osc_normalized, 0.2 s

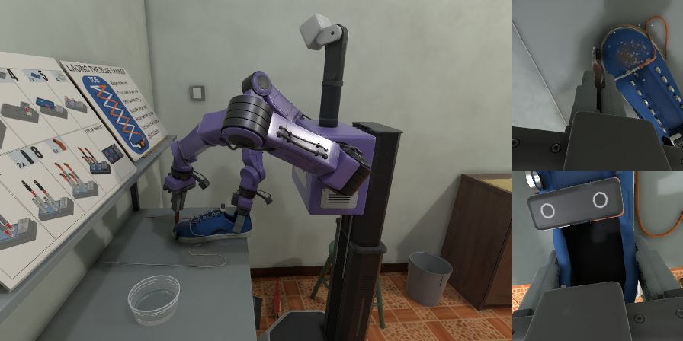R 349 -45 44, 28 3 -96, 8 -100 -1, 73. L 547 40 157, 21 -16 -97, -58 -82 1, 9. Base. Camera 321 885 567, -4 -95 -31, -100 4 2

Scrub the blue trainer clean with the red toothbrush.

[0.000, 0.000, 0.000, 0.000, 0.000, 0.000, -0.34, -0.053, 0.015, 0.002, -0.021, 0.103, 0.347, 1.00, 0.000, 0.000, 0.000]
